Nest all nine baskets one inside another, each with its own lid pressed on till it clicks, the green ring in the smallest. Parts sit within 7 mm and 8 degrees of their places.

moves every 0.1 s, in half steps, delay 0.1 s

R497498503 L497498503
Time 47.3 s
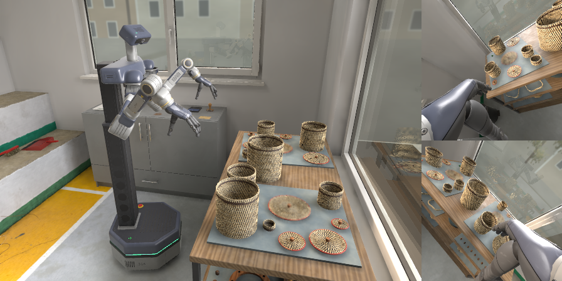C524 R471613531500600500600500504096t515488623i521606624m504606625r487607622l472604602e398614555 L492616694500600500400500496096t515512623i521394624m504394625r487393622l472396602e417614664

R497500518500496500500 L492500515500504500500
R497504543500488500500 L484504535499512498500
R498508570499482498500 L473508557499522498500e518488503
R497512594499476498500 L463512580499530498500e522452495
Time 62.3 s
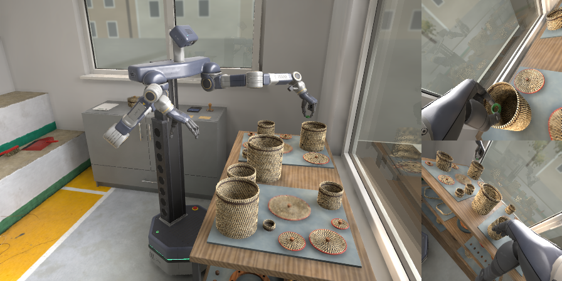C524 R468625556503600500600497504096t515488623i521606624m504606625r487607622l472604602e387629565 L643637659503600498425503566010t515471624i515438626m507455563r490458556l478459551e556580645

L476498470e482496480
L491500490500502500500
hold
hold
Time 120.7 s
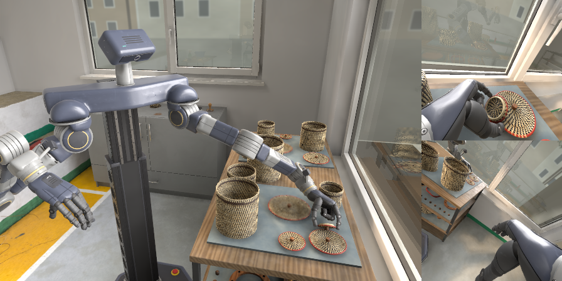C524 R406625408503600499597497477096t515488623i521606624m504606625r487607622l472604602e330629438 L608682468483563424402500522045t516494624i515412625m506455563r490457556l478458551e533609492

Lm500500506r500503504l501503504
Lm500500506r501503504l500501504
Lm500500506r500501505l500501502
Lm500501505r500500504l500500502
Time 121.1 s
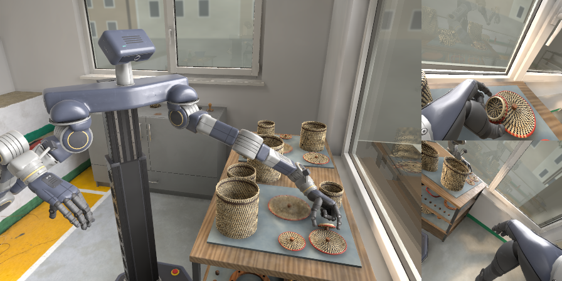C524 R406625408503600499597497477096t515488623i521606624m504606625r487607622l472604602e330629438 L608682468483563424402500522047t516495624i515411625m506456569r490460561l478460555e533609492

Lm500501504r500499503
Lr500500502l501500502
Lr500500502
Ll500500502
L498498501l500500502
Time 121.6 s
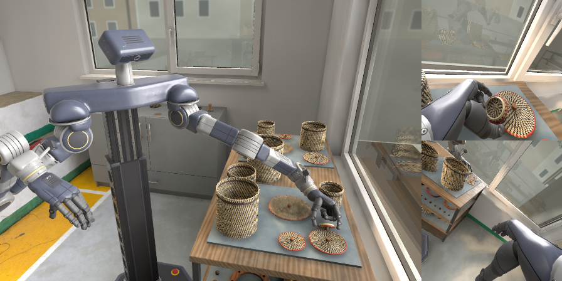C524 R406625408503600499597497477096t515488623i521606624m504606625r487607622l472604602e330629438 L608682468483563424402500522047t516495624i515411625m506457574r490460566l478461559e533609492

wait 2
L497498499506500499500
L497496499511500498500
L497494499517500497500
L499494498522500493500
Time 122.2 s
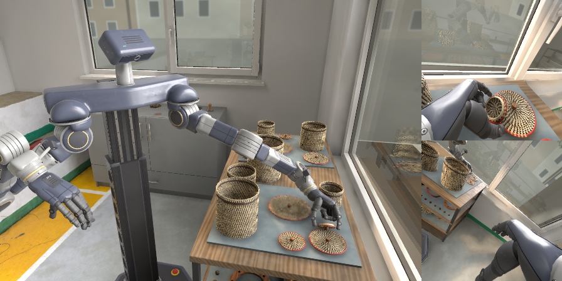C524 R406625408503600499597497477096t515488623i521606624m504606625r487607622l472604602e330629438 L608682468484567428402500522047t516495624i515411625m506457574r490460566l478461560e531607488

L497494495528502492500
L497496495533500493500e471482461
L497496495535500492500
L498494497535500492500
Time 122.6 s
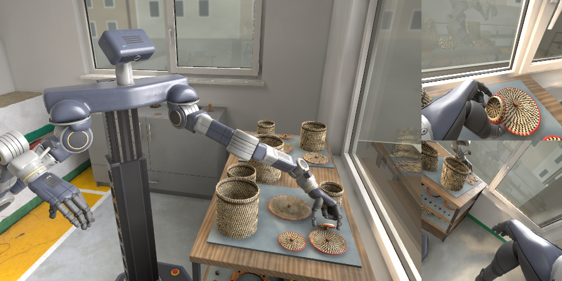C524 R406625408503600499597497477096t515488623i521606624m504606625r487607622l472604602e330629438 L608682468488582445402500522047t516495624i515411625m506457574r490460566l478461560e525604480

L498496497535500492500
L499496494535500492500
L499496494535500492500
L497496495535500492500e464502473
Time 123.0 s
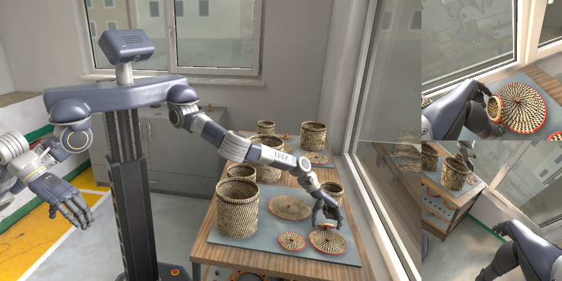C524 R406625408503600499597497477096t515488623i521606624m504606625r487607622l472604602e330629438 L608681467493595469402500522047t516495624i515411625m506457574r490460566l478461560e517604473

L497498495535500492500
L499496494535500492500
L497498495535500492500
L497500495537500491500
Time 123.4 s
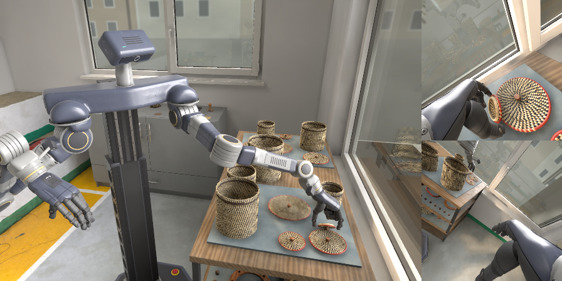C524 R405625408503600499597497477096t515488623i521606624m504606625r487607622l472604602e330629437 L608681467499600495402500522047t516495624i515411625m506457574r490460566l478461560e510607469

L497500495535500492500
L499500494535500492500
L497500495535500492500
L498502497534500490500e487534506
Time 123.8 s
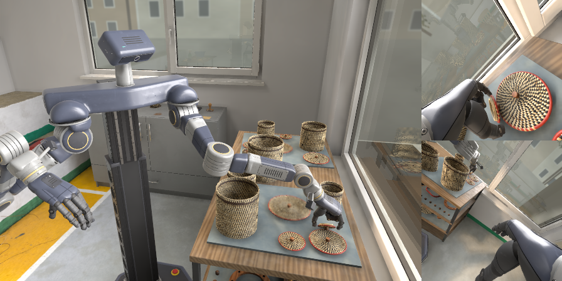C524 R405625408503600499597497477096t515488623i521606624m504606625r487607622l472604602e330629437 L608681466505597522402500522047t516495624i515411625m506457574r490460566l478461560e504615468

L498500497531500493500
L498500497525500494500
L498502501518500496500
L498502501512500497500
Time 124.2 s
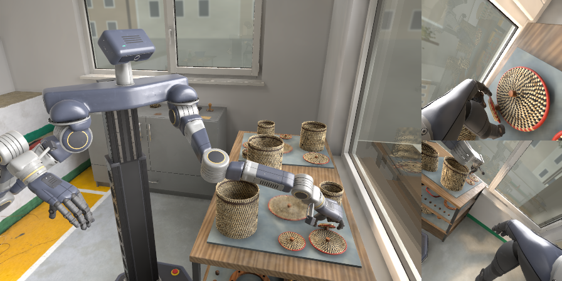C524 R405625408503600499597497477096t515488623i521606624m504606625r487607622l472604602e330629438 L608681466510590542403500522047t516495624i515411625m506457574r490460566l478461560e503620469

L499500503506500499500
L499498503
L499498503
hold
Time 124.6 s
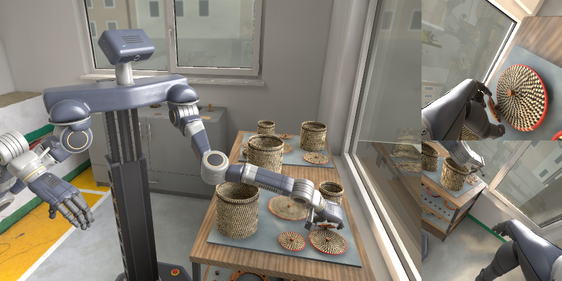C524 R405625408503600499597497477096t515488623i521606624m504606625r487607622l472604602e330629438 L608681466511588546403500522047t516495624i515411625m506457574r490460566l478461560e503621470

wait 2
Lt500495500i500505500
hold
Li500505500
Lt499496500i499505500
Lt499500500i500501500
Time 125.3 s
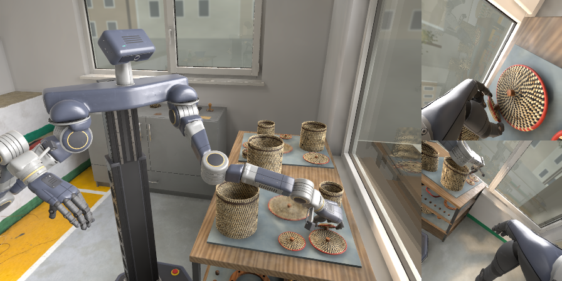C524 R405625408503600499597497477096t515488623i521606624m504606625r487607622l472604602e330629438 L608681466511588546403500522041t516492624i515416625m506457574r490460566l478461560e503621470

Lt500496500i500504500
Lt501491500i501508500m500500497r500500497l501500498
Lt501488499i501511499
Lm500500497r500500497l501500497
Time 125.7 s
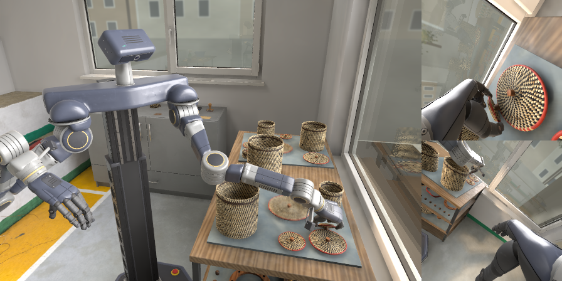C524 R405625408503600499597497477096t515488623i521606624m504606625r487607622l472604602e330629438 L608681466511588546403500522038t515490624i515417625m506457572r490460564l479461558e503621470

Lt501488499i501512499m500500497r500500497l501500497
Lm500500497r500500497
Lm500500497r500500497l500500498
Lt500488499m500500497r500500497l500500498
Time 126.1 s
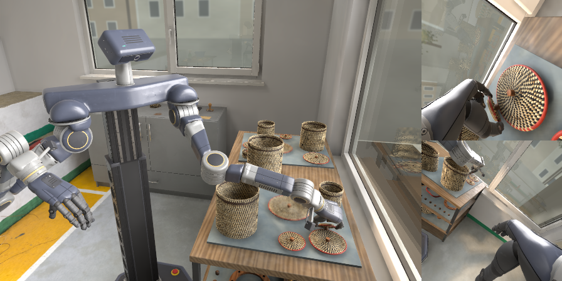C524 R405625408503600499597497477096t515488623i521606624m504606625r487607622l472604602e330629438 L608681466511588546403500522038t516490624i515418625m506457568r490460560l479460555e503621470

L499496503
L499492506498500501500m500500497r500499497l500499498
L498486508492498503500
L500484512483496503500
L501482513476494503500m500499498r499499499l500499498
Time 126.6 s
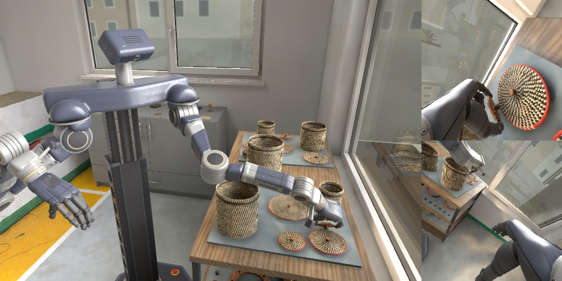C524 R405625408503600499597497477096t515488623i521606624m504606625r487607622l472604602e330629438 L608679467509590542402500521038t515490624i515418625m506457565r490460557l479460553e503618468

L501480516470492505500
L501484516468492506500
L501490516468492506500m500499499r500498499
L501494516468492506500e518460498
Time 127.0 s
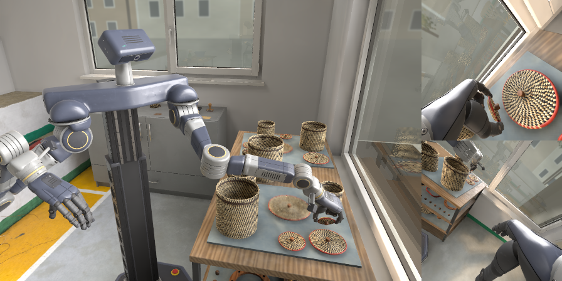C524 R405625408503600499597497477096t515488623i521606624m504606625r487607622l472604602e330629438 L608676469504597522401501516038t515490624i515418625m506456563r490459557l478459551e504611467

L499494517467492504500e523456500
L499496517467492504500e521462503
L500498519467492504500
L499498517467492504500
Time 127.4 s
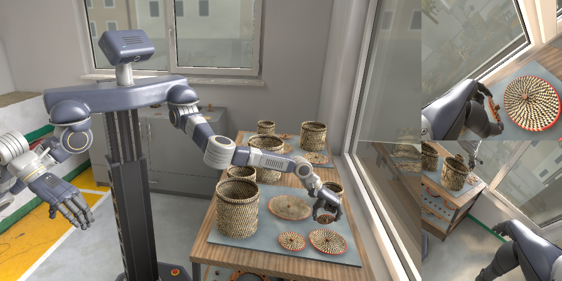C524 R405625408503600499597497477096t515488623i521606624m504606625r487607622l472604602e330629437 L608676471500600497400500510039t515490624i515418625m506455563r490457556l478459551e509602467

L499498517469492503500
L499500517468492501500
L499502517468492501500
L498502515468492501500
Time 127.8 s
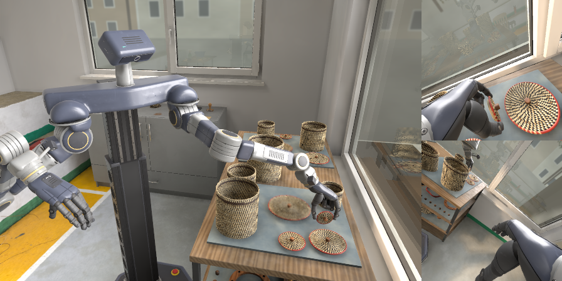C524 R405625408503600499597497477096t515488623i521606624m504606625r487607622l472604602e330629437 L608676473499596473400500503039t515490624i515418625m506455563r490457556l478459551e514599470

L498502515467492500500
L498504515467492500500e526498519
L498504515467492500500
L498504515467492500500
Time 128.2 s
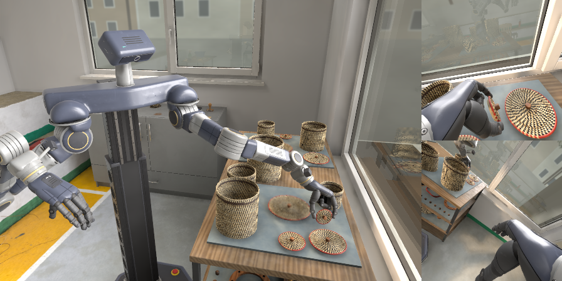C524 R405625408503600499597497477096t515488623i521606624m504606625r487607622l472604602e330629437 L607676475502587450400500497039t515490624i515418625m506455563r490457556l478459551e519599474

L496506517467492500500
L497504514470492498500
L499504513475494497500
L499504510477496498500
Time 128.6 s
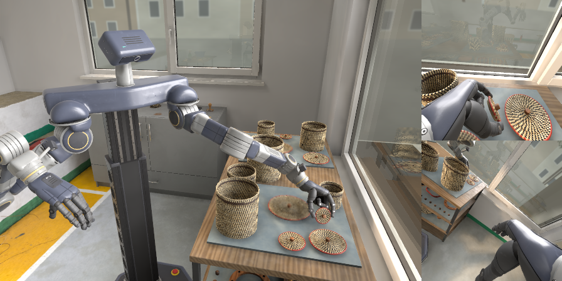C524 R406625408503600499597497477096t515488623i521606624m504606625r487607622l472604602e330629437 L607677477506573432400500491039t515490624i515418625m506455563r490457556l478459551e523602478

L498504508485496498500
L498500504492498498500
hold
L498498501498500501500
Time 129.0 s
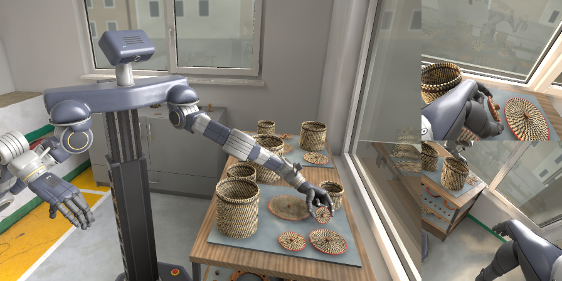C524 R406625408503600499597497477096t515488623i521606624m504606625r487607622l472604602e330629437 L607677478509566425401501489039t515490624i515418625m506455563r490457556l478459551e525604479

hold
hold
L498504501t501490500i500510500
L498510501t501491500i500509500e502500503
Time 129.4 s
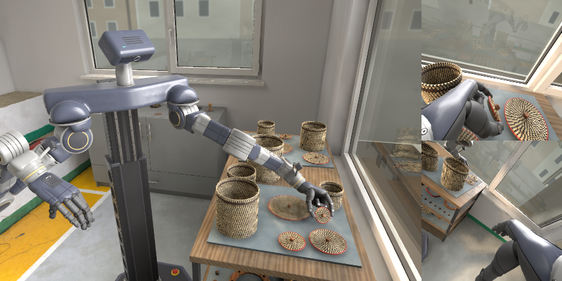C524 R406625408503600499597497477096t515488623i521606624m504606625r487607622l472604602e330629437 L607677478508566425401500489039t515490624i515418625m506455563r490457556l478459551e525604479

L499512503t501492500i500508500
L499512503m500500501
L499512503t501493500i501507500r500500501l500500501
L498508501m500501502
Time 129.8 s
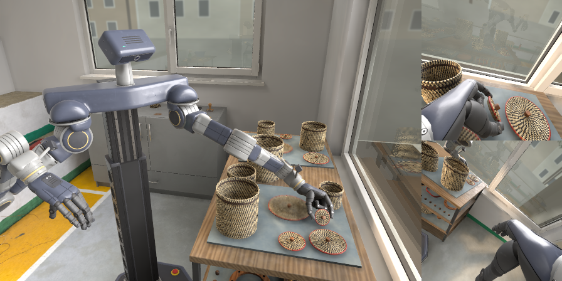C524 R406625408503600499597497477096t515488623i521606624m504606625r487607622l472604602e330629438 L607680478508566425401500489039t516490624i515417626m506455563r490457556l478459551e525605480

L498504501
L498502501r500500501l501500501
L499504503t500494500m500500501
L499506506i500506500r500501501
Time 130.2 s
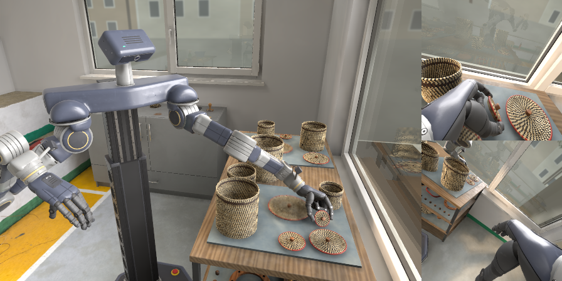C524 R405625408503600499597497477096t515488623i521606624m504606625r487607622l472604602e330629437 L607681478508566425401500489039t516490625i515417626m506456565r490457557l478459552e525606481

L499506506
L499506506m500500501l500501501
hold
L499504503t499495500i500504500
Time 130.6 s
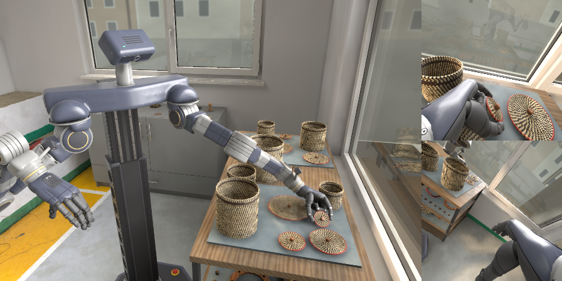C524 R406625408503600499597497477096t515488623i521606624m504606625r487607622l472604602e330629437 L607683479508566425401500489039t516491625i515417626m506456566r490458558l478459553e526607481

Lt500498500i500501500l500499500
Lt500501500i500499500m500500499l500499499
Lt500502500i500498500
Lt500504500i500497500
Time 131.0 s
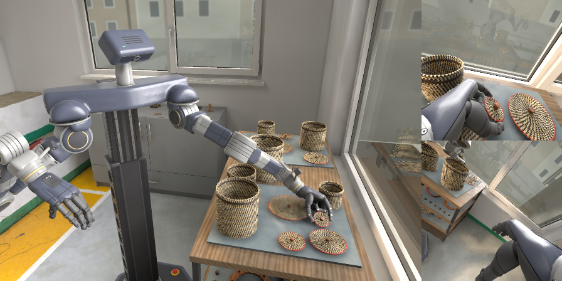C524 R406625408503600499597497477096t515488623i521606624m504606625r487607622l472604602e330629437 L607683479508566425401500489041t516491625i515416626m506456566r490458558l478459552e526607481

Lt500505500i500496500
Li500495500m500501504r500501503l500500501
Lt499502500m500500506r500502503l501503503
Lm500500506r500501506l501502504
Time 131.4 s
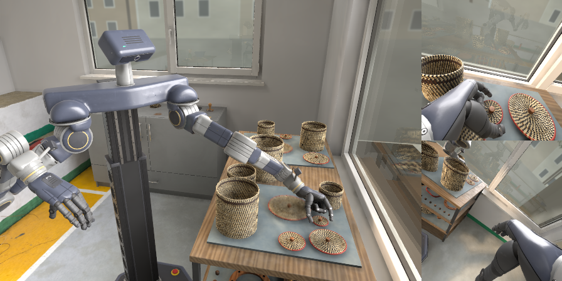C524 R406625408503600499597497477096t515488623i521606624m504606625r487607622l472604602e330629437 L607683479508566425401500489047t516496625i515411626m506456567r490459559l478459553e526607481

Lm500500505l500501502
Ll500500502
Lm500500503r500500502l500500502
Lr500500502
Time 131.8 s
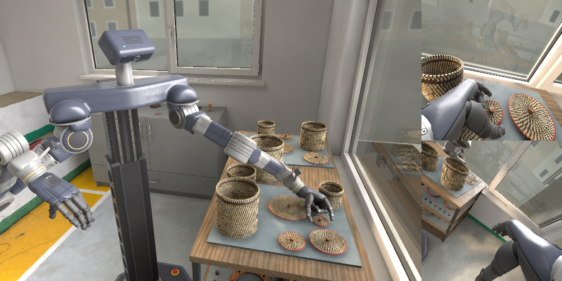C524 R406625408503600499597497477096t515488623i521606624m504606625r487607622l472604602e330629437 L607683479508566425401500489048t515496625i515410626m506456574r490460565l478461557e526607481

L498498501502500499500m500500501
L498492501507500500500l501500502
L499484498513498501500
L498480497521498503500
L498482497528496504500t500497500i500502500l500500501e479470473
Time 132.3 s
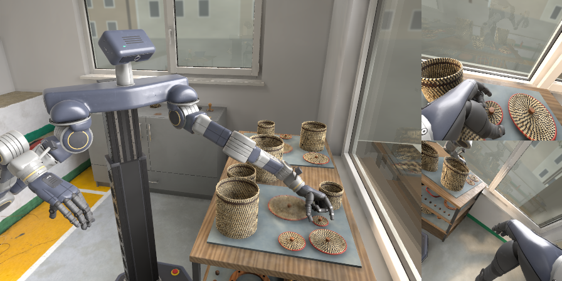C524 R406625408503600499597497477096t515488623i521606624m504606625r487607622l472604602e330629437 L607681479508571430401500488048t515496625i515410626m506456574r490460566l479461559e523604478

L500482496531496504500t500489500i500510500
L500482496531496504500
L499484498533496503500t500490500i500509500
L499484498534496505500t500491500i500511500
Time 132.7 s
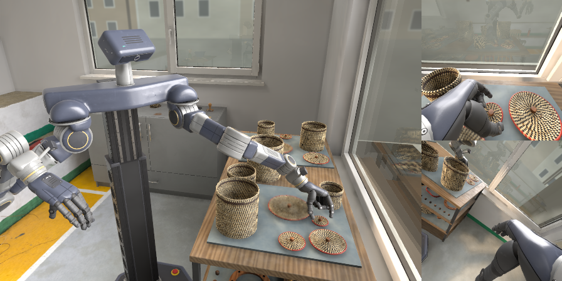C524 R405625408503600499597497477096t515488623i521606624m504606625r487607622l472604602e330629438 L607678479508585448401500485034t515487625i515419626m506456574r490460566l479461560e517598472

L499484498534496505500t500491500i500512500
L499484498533496503500t500491500i500507500e482472486
L499484498533496503500t500500499i500504499
L500484500533498503500t501495499i501508498m500500498r500500498l500500498
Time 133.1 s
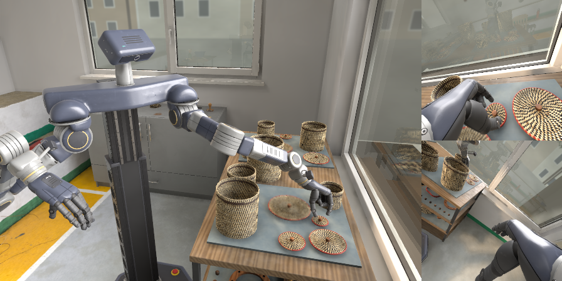C524 R405625408503600499597497477096t515488623i521606624m504606625r487607622l472604602e330629438 L607675479506596471402501482019t515477625i515430626m506456574r490460566l479461560e512592468

L500486500531498504500t500500499i500503499m499500500r499500500l501500500
L499486503531496504500t501494499i501506499m500500499r500500499l500500499
L498490504525496503500m500500497r500500497l500499498
L498494504518498503500t500496500l500500497
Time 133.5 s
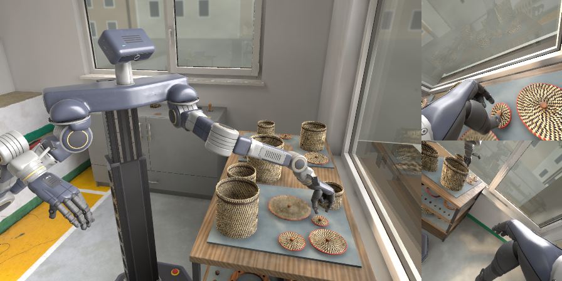C524 R405625408503600499597497477096t515488623i521606624m504606625r487607622l472604602e330629438 L607672479504600494402503481014t515475623i516435625m506457573r490460565l479461559e507596466

L498496504510498501500i500502500m500500497l501500497
L499498503t499502501i499497501m500500503r500500503l500501503
Li499495501m500500502r500500502l500500503
Li499495501m500500502r500500502
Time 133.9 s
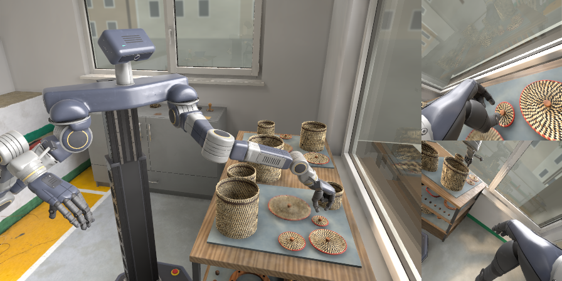C524 R405625408503600499597497477096t515488623i521606624m504606625r487607622l472604602e330629438 L607672480504600501402504480011t515473624i516436625m506457572r490460564l479461558e506598465

Lm500500502r500500501
hold
Lr500500501
hold
L499502503
L499514503e507504503
